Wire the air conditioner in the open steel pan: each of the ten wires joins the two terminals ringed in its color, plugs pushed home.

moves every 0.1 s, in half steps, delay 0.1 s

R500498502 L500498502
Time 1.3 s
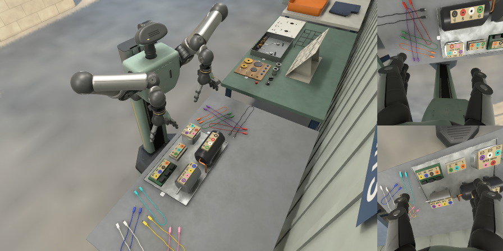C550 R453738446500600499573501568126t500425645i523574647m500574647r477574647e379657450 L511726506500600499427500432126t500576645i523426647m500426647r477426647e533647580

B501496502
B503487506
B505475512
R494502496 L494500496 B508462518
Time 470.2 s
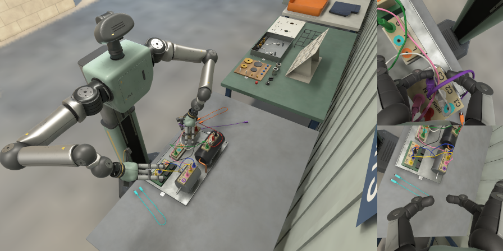C550 R438732380549582529587454485022t500480629i523603629m500519631r477602629e331679375 L477793492459591489465496593022t500520629i523398629m500481630r477397629e521710569

L489500519
L493502514
L496500508m500500501
L498490502r500501501
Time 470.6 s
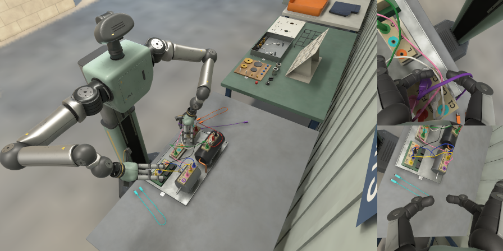C550 R438732380549582529587454485022t500480629i523603629m500519631r477602629e331679375 L475793494459591489465496593022t500520629i523398629m500481630r477397629e521710571

L500478496m500500501
L505466490
L509462489
L506476494m500501499
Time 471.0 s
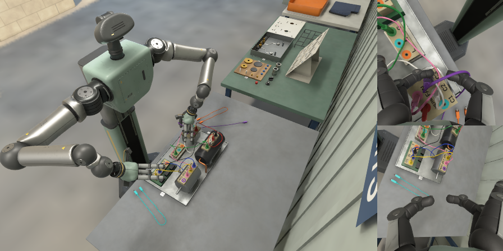C550 R438732380549582529587454485022t500480629i523603629m500519631r477602629e331679375 L476788493459591489464496593022t500520629i523398629m500481631r477398629e522709570

L502490498
hold
hold
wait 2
L506494496
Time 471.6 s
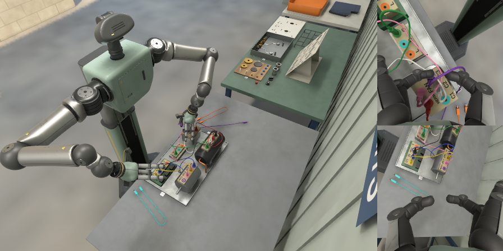C550 R438732380549582529587454485022t500480629i523603629m500519631r477602629e331679375 L477786492459591489465495593021t500520629i523398629m500481630r477398629e522708570

L513490489
L517492485e509484485
L515496487e509484485
L510498491e505490490
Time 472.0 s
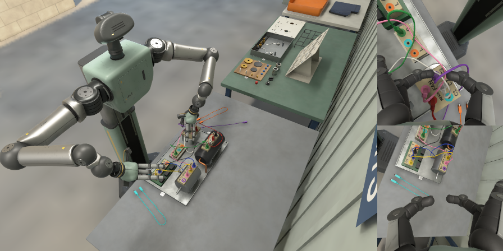C550 R438732380549582529587454485022t500480629i523603629m500519631r477602629e331679375 L479785490459591489465496593021t500520629i523398629m500481630r477398629e523706568

hold
hold
hold
hold
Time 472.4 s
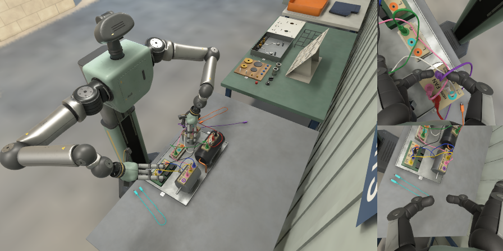C550 R438732380549582529587454485022t500480629i523603629m500519631r477602629e331678375 L480785488459591489465495593021t500520629i523398629m500481630r477398629e524705566

hold
L500500502
hold
L500500504
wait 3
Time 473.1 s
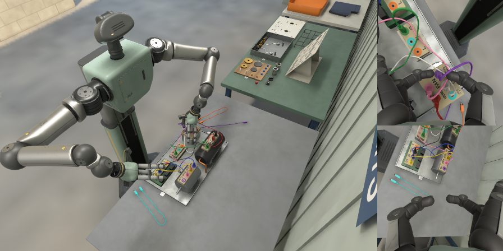C550 R438732380549582529587454485022t500480629i523603629m500519631r477602629e331678375 L481785489459591489465495593021t500520629i523398629m500481630r477398629e524705567

L502498502491496513500
L504496504484494529500
L506498508480492539500
L508500508476492543500t500498500m500502500
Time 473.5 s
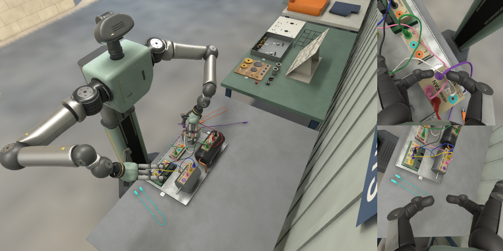C550 R438732380549582529587454485022t500480629i523603629m500519631r477602629e331678375 L481784488448583481463498593021t500520629i523398629m500481630r477398629e522705572

L510502505476492541500t500498499m500503499
L508504506478492537500t500493497i500504503m500511495r500504503
L504504504484494529500t500498500i500499500m500501500r500499500
L502504504491496519500t500496498i500502502m500507497r500502501
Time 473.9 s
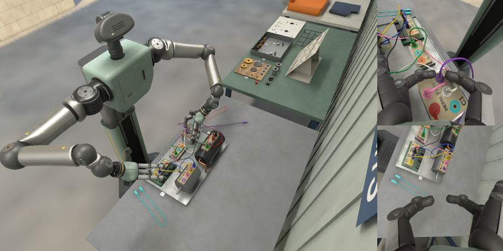C550 R439732380549582529587454485022t500480629i523603629m500519631r477602629e331678375 L483785489428561466458501591012t500517628i523399631m500487628r477400631e518708580

L500502502495498510500t500502502i500498498m500498503r500497498
Lt500498501i500499499m500502502
Lt500497501m500502502
Lt500495501m500504501
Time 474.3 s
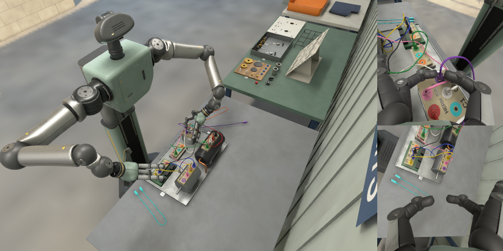C550 R438732380549582529587454485022t500480629i523603629m500519631r477602629e331678375 L483785489425554463457502590010t500516629i523398629m500488630r477397629e517710581

Lt500495500m500505500
Lt500495500m500505500
Lt500496500m500505500
Lt500496500m500505500
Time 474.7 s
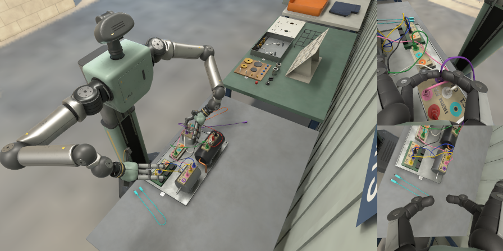C550 R438732380549582529587454485022t500480629i523603629m500519631r477602629e331678375 L483785489425554463457502590000t500511629i523398629m500493631r477398629e517710581

L498504502t500495500m500506500
L498510502t500497499m500506499
L498514502t500490493i500503503m500516489r500502501
L500520502t500482485i500505504m500527476r500504504
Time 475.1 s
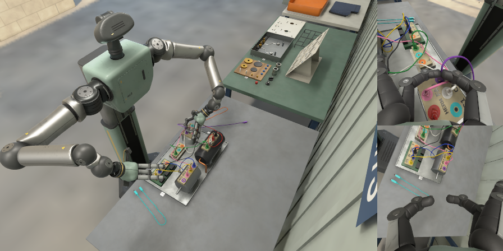C550 R438732380549582529587454485022t500480629i523603629m500519631r477602629e331678375 L483786489425554463457502590000t500510630i523398629m500495632r477398630e517710580

L500524502t500477480i500506505m500533466r500507506
L498526504t500478482i500506505m500532469r500507505
L502532502t500479484i500506505m500531471r500507505
L504536502t500480485i500507505m500531472r500506504
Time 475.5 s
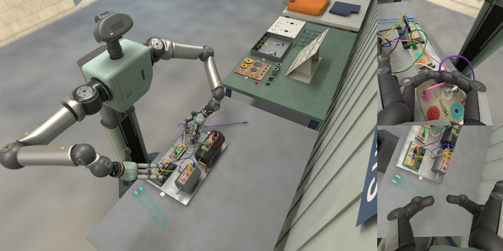C550 R438732381549582529587454485022t500480629i523603629m500519631r477602629e331678375 L482787489424554463457502590000t500508626i523404634m500496628r477406636e517711580

L504536502t500480486i500507505m500531473r500507504
Li500507504r500507504
R506500500 L504502500500500500500i500507504r500507504
Li500507504r500507504
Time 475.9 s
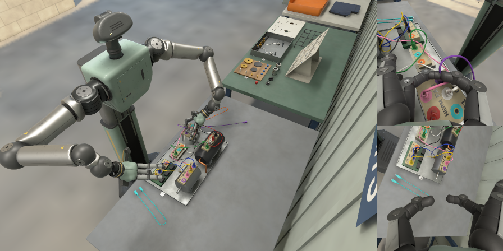C550 R438732380549582529587454485022t500480629i523603629m500519631r477602629e331678375 L483786489425555463457502590000t500508627i523413641m500496629r477415642e517711579

Lt500479484i500507504m500531471r500506503
hold
Lr500503501
L498502502r500503501
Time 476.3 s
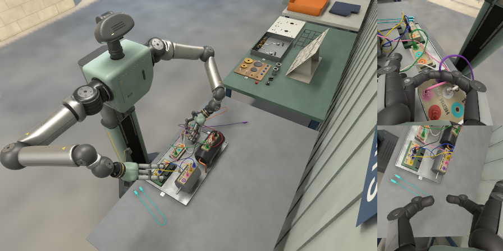C550 R438732380549582529587454485022t500480629i523603629m500519631r477602629e331678375 L483786489424554463457502590000t500508628i523420644m500497630r477421645e517711580

L498500502
hold
hold
L498498502
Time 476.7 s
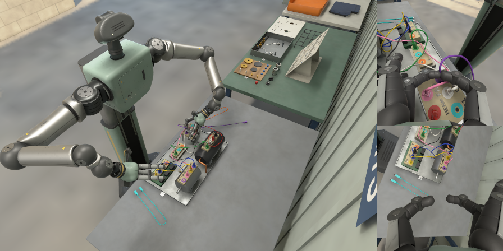C550 R439732380549582529587454485022t500480629i523603629m500519631r477602629e331678375 L483786489424554463457502590000t500508628i523420645m500496630r477423645e517711580

L498498502500498500500t500479484r500499500
Lt500485489i500495497m500523480r500493497
L500498502t500498497i500485490m500504494r500486492
Lt500508501i500483489m500490500r500483490
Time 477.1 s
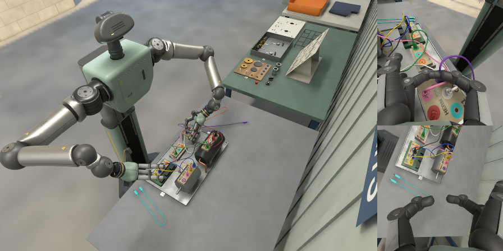C550 R438732380549582529587454485022t500480629i523603629m500519631r477602629e331678375 L483786489425554462456502590000t500508628i523418643m500496630r477419644e517711580

Lt500510501i500485490m500487501r500484489
Lt500510501i500489492m500487501r500487490
Lt500506501m500493501
Lt500502500i500497497m500498500r500495496
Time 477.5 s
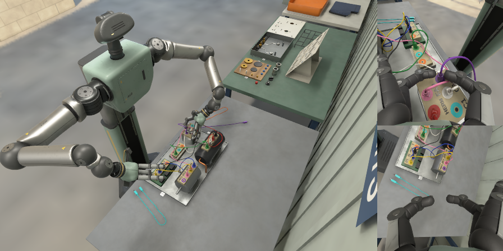C550 R439732380549582529587454485022t500480629i523603629m500519631r477602629e331678375 L483786489425554462456502590016t500517629i523399631m500484631r477401632e517710581

Lm500501500
L498496502t500499500
L498494502i500497497
L498494502
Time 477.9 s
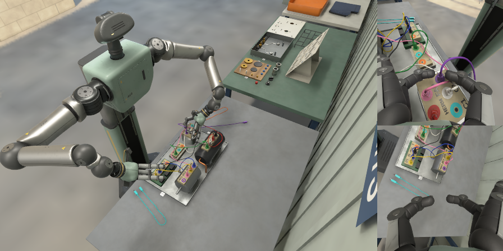C550 R439732380549582529587454485022t500480629i523603629m500519631r477602629e331678375 L483785489425554462456502590017t500518629i523401632m500483631r477397629e517710581

hold
hold
hold
R481498485 L502480504t500503500m500498500
R462498466 L506460506
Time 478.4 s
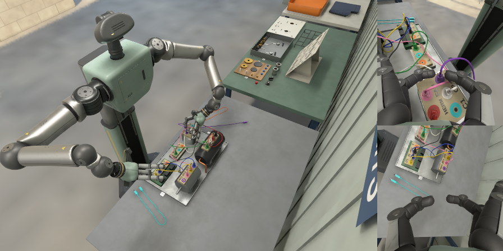C550 R438732380549582529587454485022t500480629i523603629m500519631r477602629e331678375 L483785489425554462456502590017t500518629i523400631m500484631r477397629e517710581

R443498449 L521452511
R430500438 L535452518
R420500426 L548448525
R415500421 L552448527
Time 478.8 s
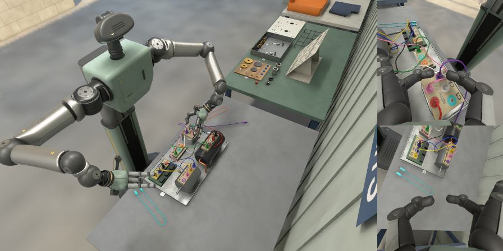C550 R426732368549582530587454485022t500480629i523603629m500519631r477602629e323676380 L488774492425554462456502590021t500520629i523400631m500482631r477397629e517704585

R411498415 L552448525490506493500
R411500419e494478506 L545454523479512483500
R420500426498500500500e502470502 L537460522468520472500
R428500434e506468498 L531466522460526466500
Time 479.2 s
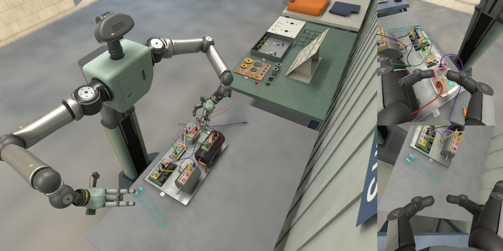C550 R409732352549582530587454484022t500480629i523603629m500519631r477602629e321674382 L498765497427556461460511591021t500521629i523400631m500482631r477397629e517698588

R439498445e516476491 L522482529458530464500
R443500451e521482487 L518496535460534464500
R451500455e523484485 L512508537464534466500
R453500457e525480485 L508516538464536468500
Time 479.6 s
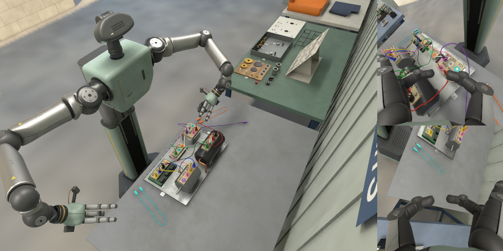C550 R394732337549582530587453485022t500480629i523603629m500519631r477602629e324667381 L504761503435564459493549587021t500521629i523400631m500482631r477397629e513692596

R458500464e523480487 L504518536464538468500
R464500470e523478489 L504518536464542466500
R479500485 L504518536466542466500
R492498496 L504518536466544466500
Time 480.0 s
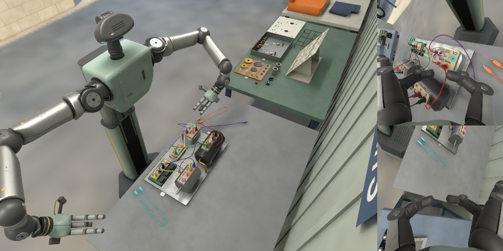C550 R386732329549582530587453485022t500480629i523603629m500519631r477602629e329663378 L505765511440569460531566568021t500521629i523400631m500482631r477397629e510690601

L504520536468544468500
L504520534468546468500
L504522530470546468500
L502524528470548470500
